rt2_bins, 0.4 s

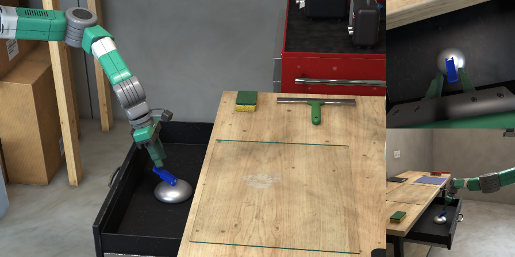R 582 -64 867, 34 0 -94, 0 -100 0, 37. Base. Camera 965 -1633 1820, -16 87 -47, 99 16 -4

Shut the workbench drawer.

0 60 127 149 128 123 128 223 128 128 128
